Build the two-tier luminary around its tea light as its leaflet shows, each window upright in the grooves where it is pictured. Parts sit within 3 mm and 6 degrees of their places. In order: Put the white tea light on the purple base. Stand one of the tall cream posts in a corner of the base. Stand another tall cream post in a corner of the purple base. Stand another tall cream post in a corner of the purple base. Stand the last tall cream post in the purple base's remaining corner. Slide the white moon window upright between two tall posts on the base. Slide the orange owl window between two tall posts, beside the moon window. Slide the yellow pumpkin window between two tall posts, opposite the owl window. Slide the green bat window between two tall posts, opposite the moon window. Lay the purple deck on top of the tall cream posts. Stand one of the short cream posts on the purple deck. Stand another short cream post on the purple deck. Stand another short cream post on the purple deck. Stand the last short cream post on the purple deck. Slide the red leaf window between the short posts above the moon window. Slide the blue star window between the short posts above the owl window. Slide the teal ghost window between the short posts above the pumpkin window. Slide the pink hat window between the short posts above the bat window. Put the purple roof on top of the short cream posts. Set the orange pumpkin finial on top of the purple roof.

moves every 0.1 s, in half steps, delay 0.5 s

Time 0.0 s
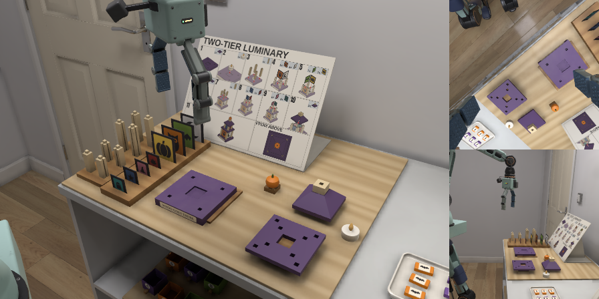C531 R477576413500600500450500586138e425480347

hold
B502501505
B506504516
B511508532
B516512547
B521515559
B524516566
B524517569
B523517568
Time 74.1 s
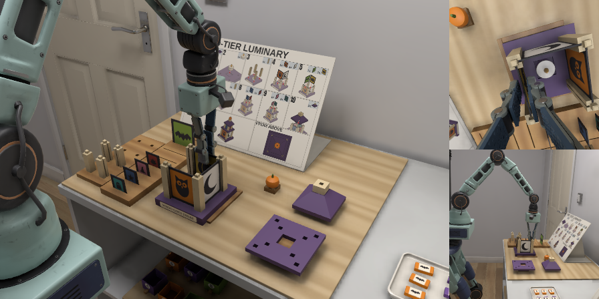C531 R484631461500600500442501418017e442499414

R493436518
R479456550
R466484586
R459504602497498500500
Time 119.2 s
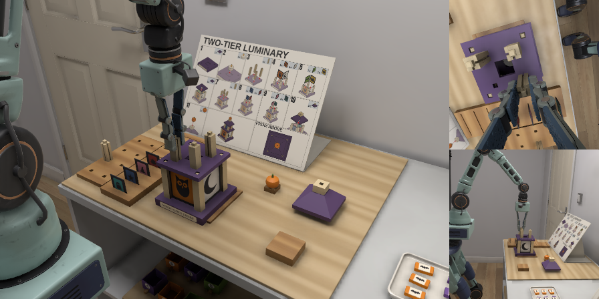C531 R467614451500600500443500418017e433486394

R501460501
R499442501
R490438510
R461468532
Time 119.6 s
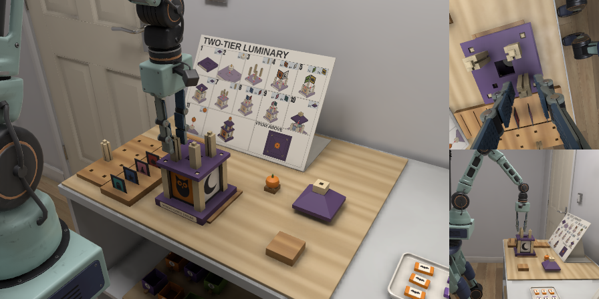C531 R467614451500600500443500418034e433486394

R434508555e481508532
R421534568
R418540567
R419540563
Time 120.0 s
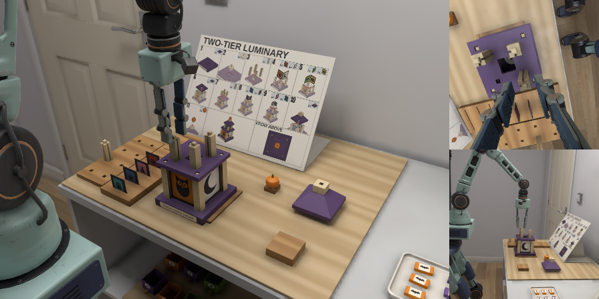C531 R467605451500600500443501418034e430484388

R419538566
R419540566
R421540565
R421540565
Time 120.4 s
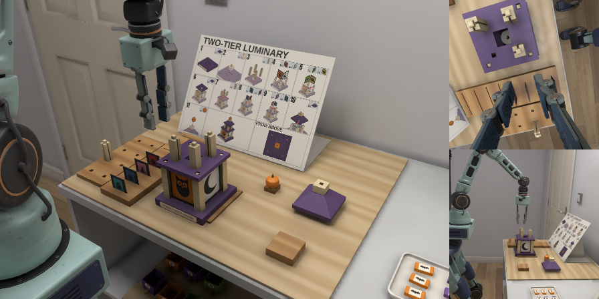C531 R453606463501600500443500418034e426487397

R421540565501502501500
R422540563
R429540556
R457542536
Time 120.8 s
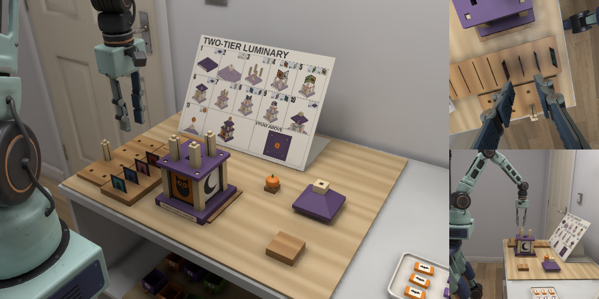C531 R436615477501600499443500418034e422493410

R483540514
R497524503
hold
hold
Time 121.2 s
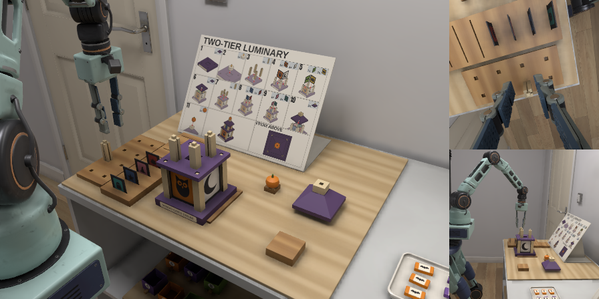C531 R419624491501600499442500419034e416503422

hold
R500510500e493504504
R500522500500498500500
R500536500
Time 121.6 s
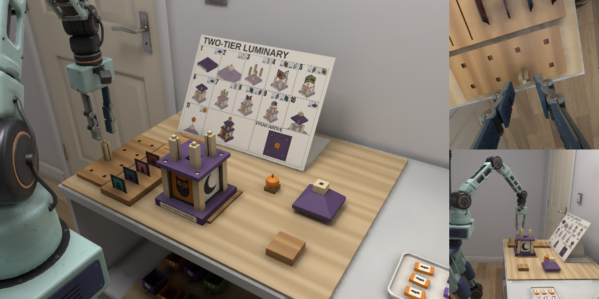C531 R415630494501600499442500419034e415506426

R501540501
R500536500
R500526500
R500514500
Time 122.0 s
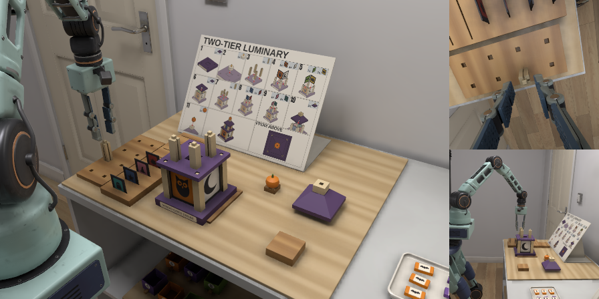C531 R415632494500600500442500418034e414507426

R500504500
hold
R500500500500500500474
R500500500
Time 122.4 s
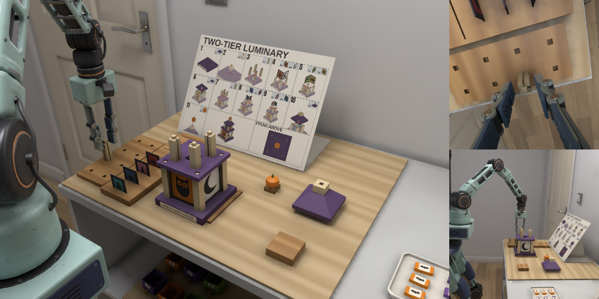C531 R415639495500600500443500418034e414510429

hold
hold
hold
hold
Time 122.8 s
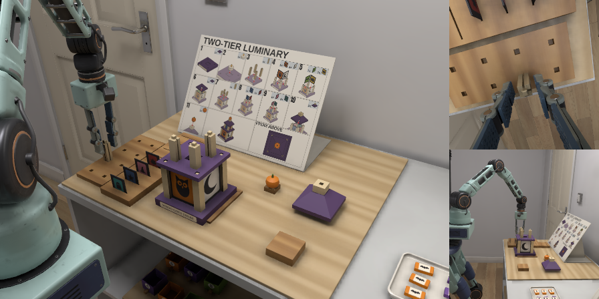C531 R415641494500600500443500418034e414511430

R500496500
R500482500
R503462500
R513440493
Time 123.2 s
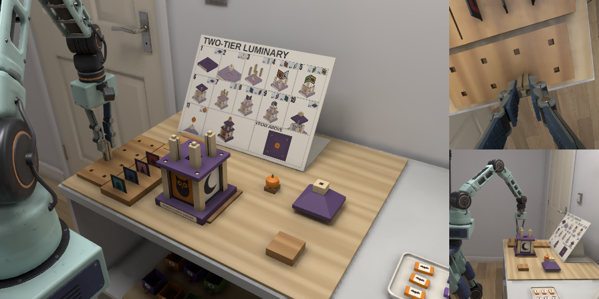C531 R415641494500600500443500418017e414511430

R530424485
R553432472
R574448462
R586462457
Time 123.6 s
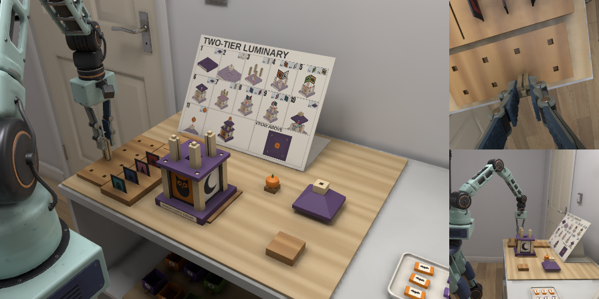C531 R415637494500600500443500418017e414509428

R589468454
R589470454e525474462
R589470454
R586470454
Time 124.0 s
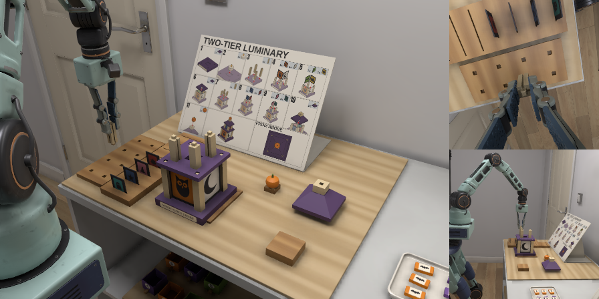C531 R423624490500600500443500418017e418501421

R589470454
R589470454
R589472454
R586474454
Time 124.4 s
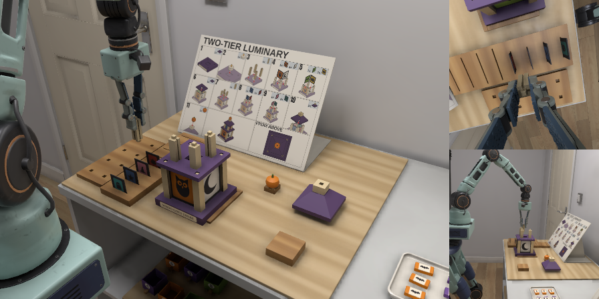C531 R445615479500600500443500418017e426493410

R577480459
R549504476
R521526491
R504524499
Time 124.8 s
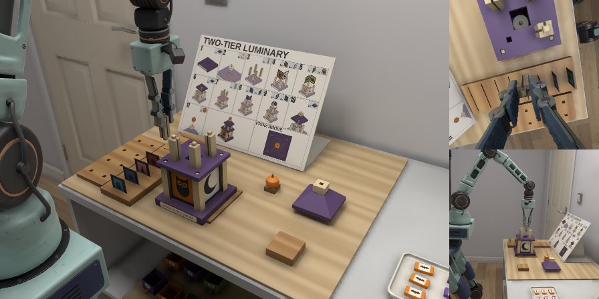C531 R464609468500600500443500418017e433490403

hold
hold
hold
R500508500
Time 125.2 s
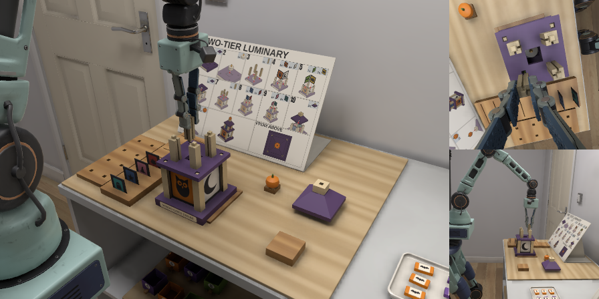C531 R476609462500600500443500418017e437490401

R499514499
R499518499
R500516500
R500510500
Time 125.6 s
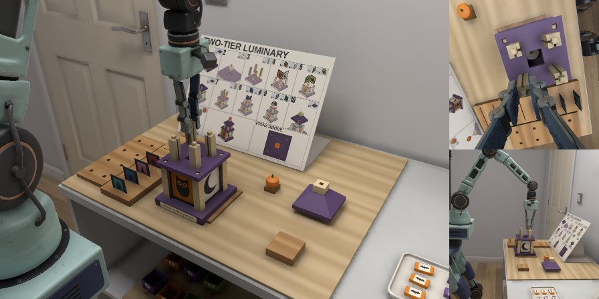C531 R476610462500600500443500418017e437490401

hold
hold
R500502500500500500517
hold
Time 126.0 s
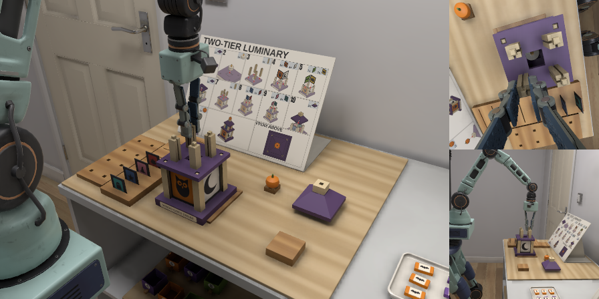C531 R475613462500600500443500418017e438491403

hold
hold
R500496500
R500480500
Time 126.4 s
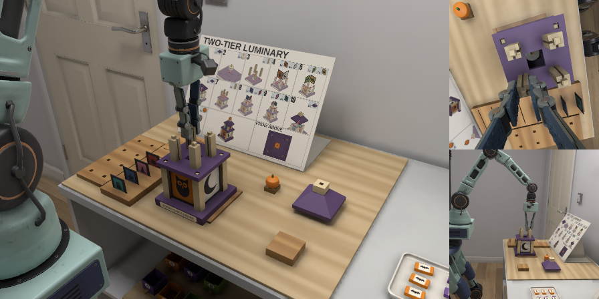C531 R475614462500600500443500418019e438491403

R500464500500502500500
R500460500500508500500
R500464503500516500500
R497470503500526500500
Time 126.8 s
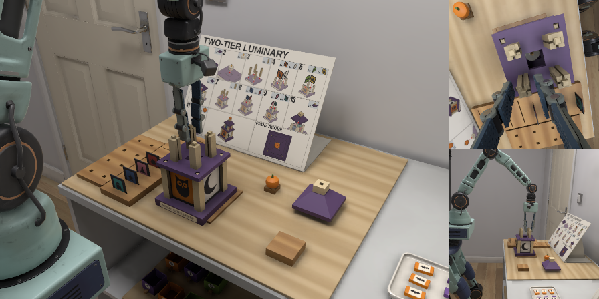C531 R475614462500600500443500418034e438491403

R496476501500534500500
R494482503500538500500
R493486507500540500497
R490490510500540500500
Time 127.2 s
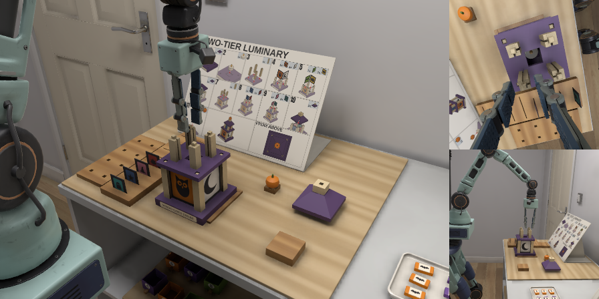C531 R475607462500600500439500421034e436489400

R487494510500538500500
R484498510500538500500
R483502511500538500500e483504511
R481504512500538500500
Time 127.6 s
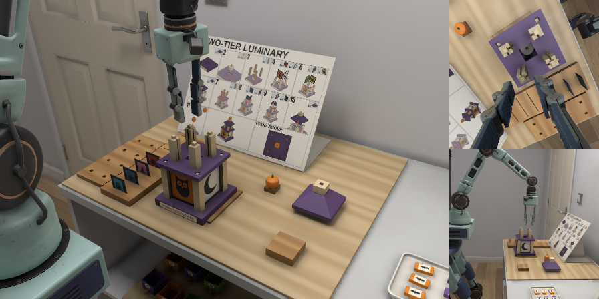C531 R474602463500600500419500442034e434488398

R478506515500536500497
R478508515500538500500
R478510515500538500495
R477508516500538500500
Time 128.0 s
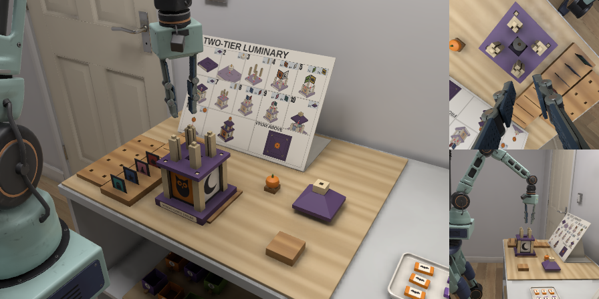C531 R471601465501600500405501468031e431488399

R480508517500538500500
R480508517501538501500
R478508515501536501500
R478508515500538500500
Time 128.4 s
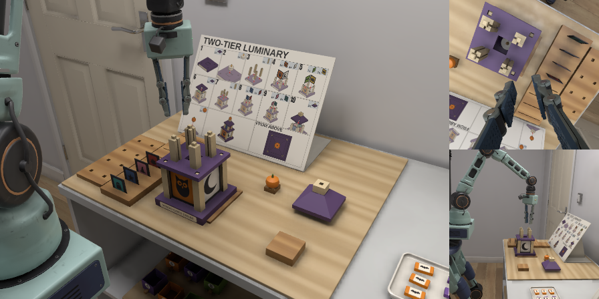C531 R466602469501600500400501496026e428489402

R480510514500538500496
R480512514500538500500
R481510512500538500496
R483510511500538500500
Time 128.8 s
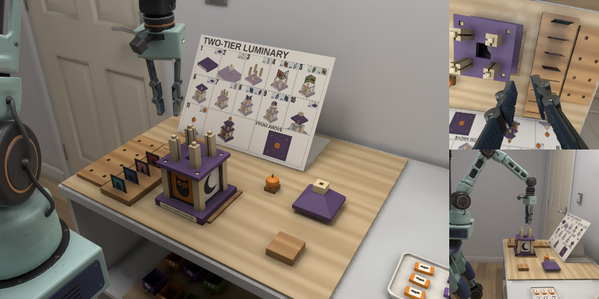C531 R462604472500600500403500525026e426490405

R483512511500538500500
R484514512500538500500
R486514511500538500497
R486516511500538500500
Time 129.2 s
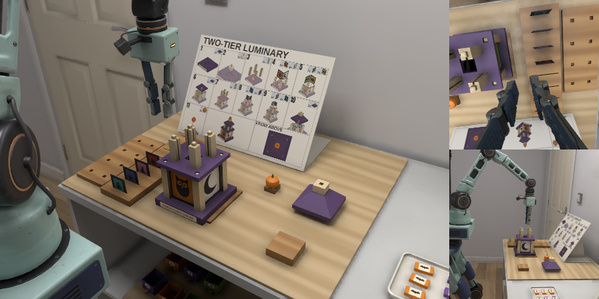C531 R457606475501600500414501551021e423492408

R486516511501538501500
R487516510501538501500
R490518507500536500500e478510515
R490518507500536500500
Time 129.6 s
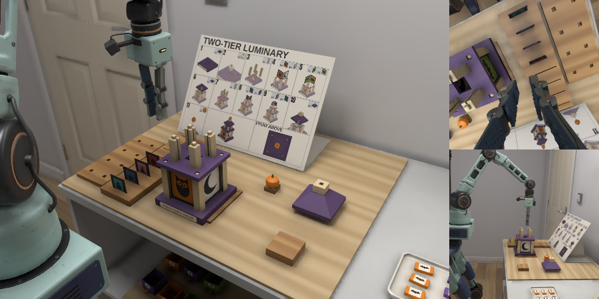C531 R454609478501600500433501574018e420494411

R488518508500538500500
R491520505500538500500
R493522504501538499500
R493522504500538500500
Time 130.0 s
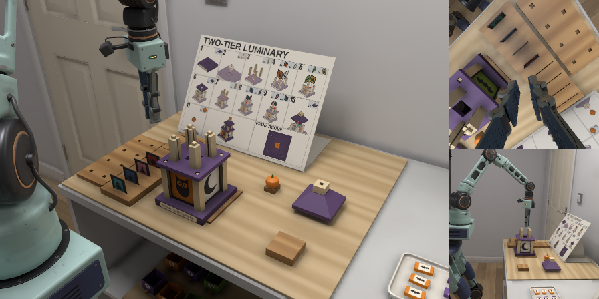C531 R451613480500600500456500590018e417496414

R493522504500538500500
R496524504500538500500
R496524501500538500500
R497524503500538500500
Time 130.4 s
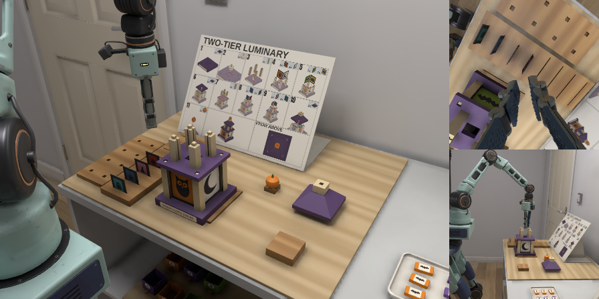C531 R450617481500600500480500598018e414498416

R499526501500538500500
R499528501501538499500
R500528500501538499500
R500526500500538500500
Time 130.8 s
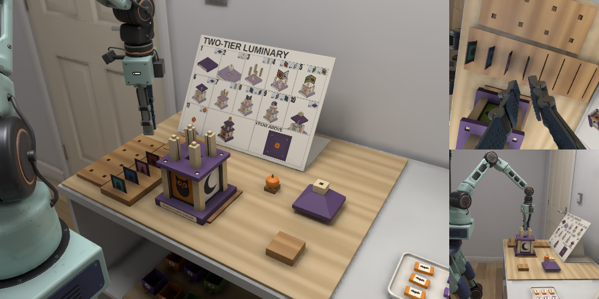C531 R448622482500600500513500599018e411501420

R500526500500534500500
R500526500500522500500
R499526499500512500500
R499516499
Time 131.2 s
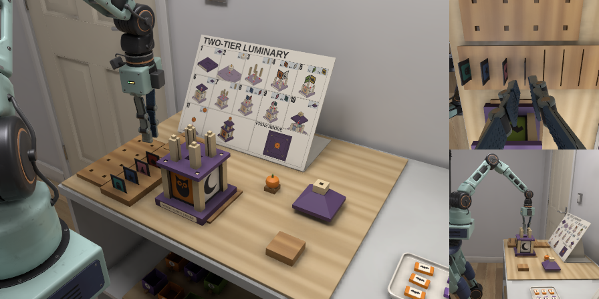C531 R448628482501600500541500591018e408505424

hold
R500500500
hold
hold
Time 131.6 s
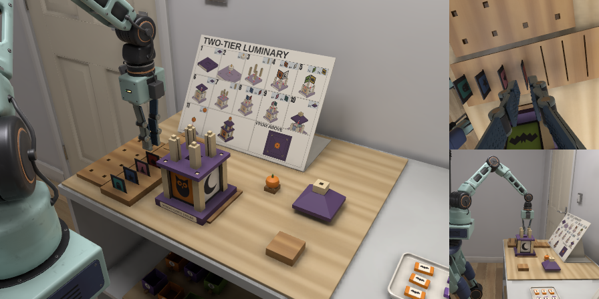C531 R448634482500600500557500582018e407508427

hold
R500514506
R498530510
R500540508
R500538503
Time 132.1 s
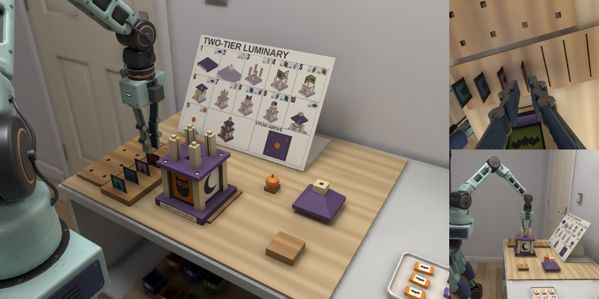C531 R448635482500600500557500582018e407509427

R500524500
hold
hold
R499500499500500500482
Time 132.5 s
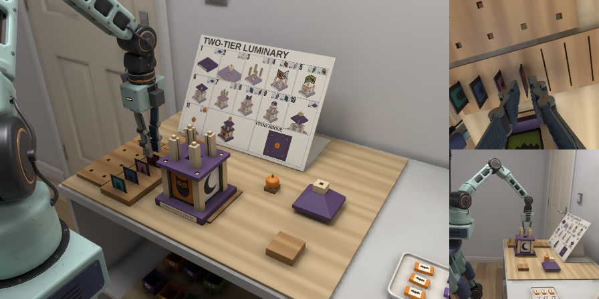C531 R448640484500600500557500582018e408512430

R500500500
hold
hold
hold
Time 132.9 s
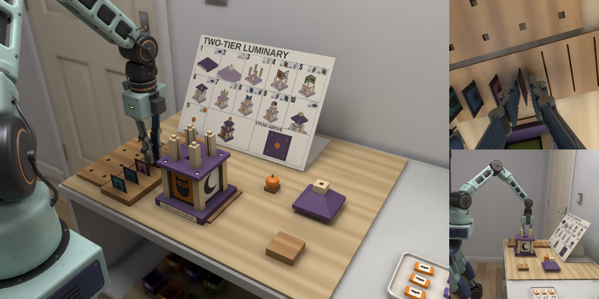C531 R448643484500600500557500582018e408514432

hold
R500496500
R500480500
R500462500
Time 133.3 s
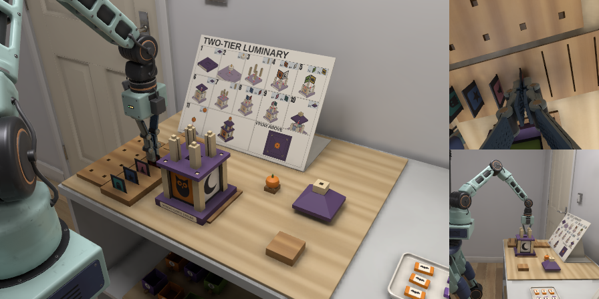C531 R448643483500600500557500582001e408514432

R501448501500488500500
R500440500500476500500
R500432500500468500500e499466467
R501428499500464500500
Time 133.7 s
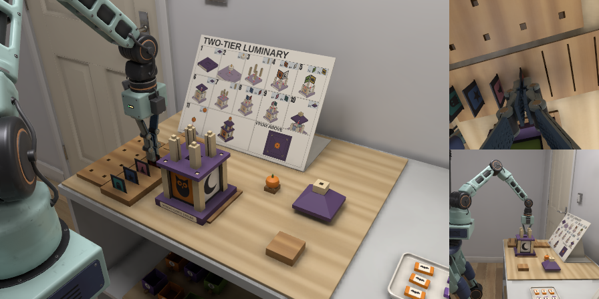C531 R448641483500600500557500582001e408513431

R504430496500462500500
R509434492499462501500
R513438488497462500500
R516442485499462499500
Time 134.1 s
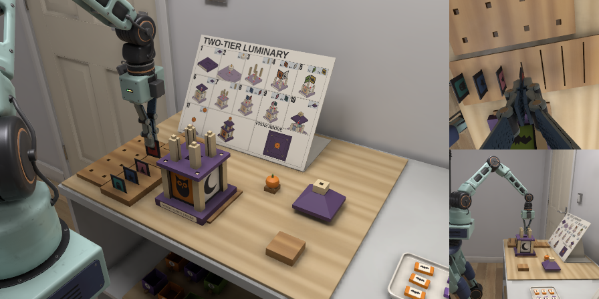C531 R448630484501600501547499588001e408508426

R520448481500462500500
R525452474499462501500
R530456471499464501500
R535460467500464500500
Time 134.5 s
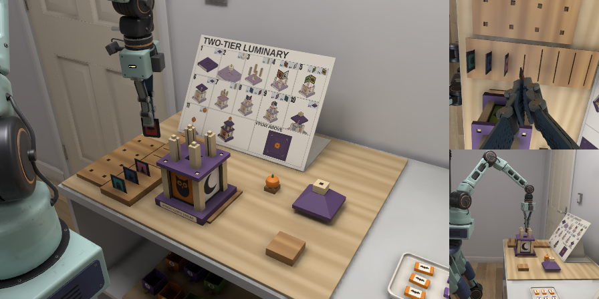C531 R449614482500600500516500599001e411498417

R539464463499462499500
R541468458499462499500
R545474454500462500500
R551476452500462500500
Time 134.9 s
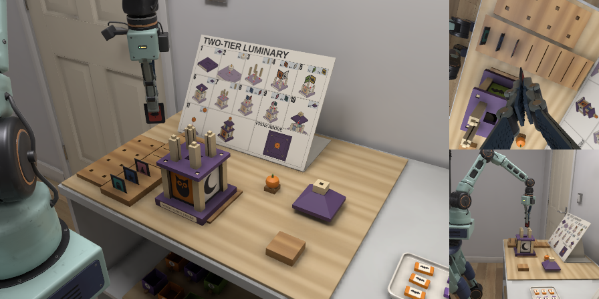C531 R455603476500600500488500599001e415492409

R552478450497464500500
R549480450497462500500
R549480450499462499500
R551478449500462500500
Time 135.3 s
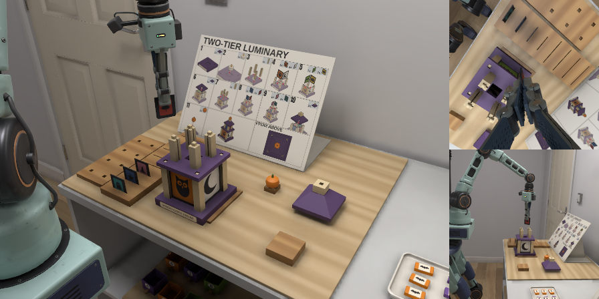C531 R464596467500600501460499592001e420488400

R548484452500464500500
R542494460499466499500
R525512477499476499500
R507524493499488499500
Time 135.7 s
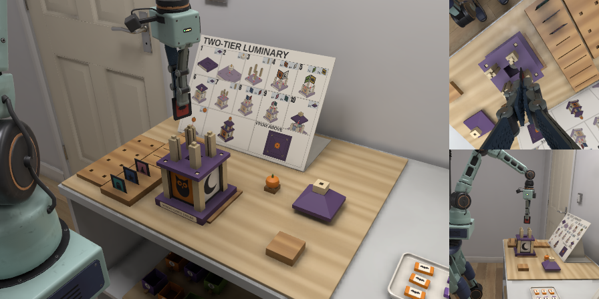C531 R475591456500600500436500577001e425485393

R500520500
hold
hold
hold
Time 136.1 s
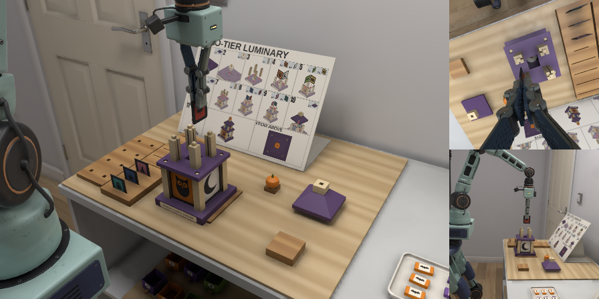C531 R483590448500600500420500559001e428484390

R497514503
R494526503
R496528501
R497524500e497506514
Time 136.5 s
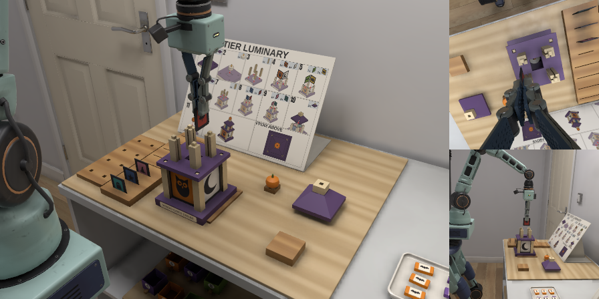C531 R483593448501600500419501558001e428484391

R499520499
R500518500
R500516500
R500514500
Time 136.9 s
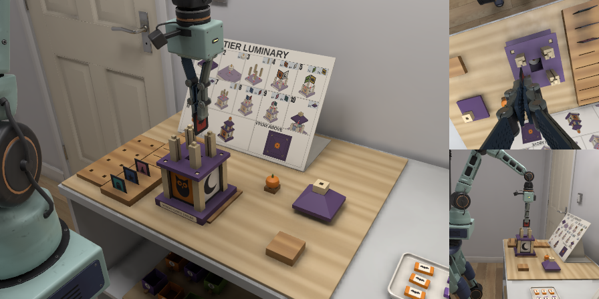C531 R482597448501600500419501558001e428485393

R500508500
hold
hold
R500518500
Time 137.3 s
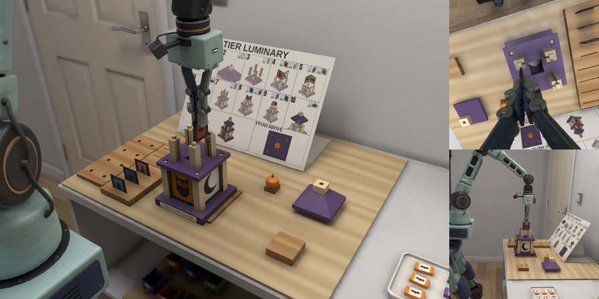C531 R482601448501600500419501558001e428486395

R500536500
R500548500
R500546500
R499538499
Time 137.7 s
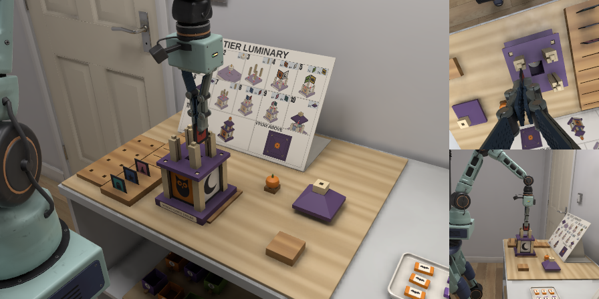C531 R482602448501600500419501558001e428486395

R500524500
R500512500
hold
hold
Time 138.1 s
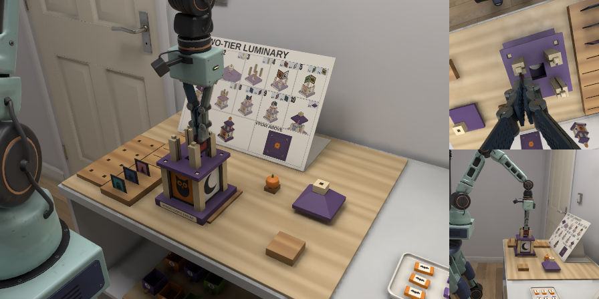C531 R482611448501600500419501558001e430489401

R500502500501500501511
hold
R500502500500500500500
hold
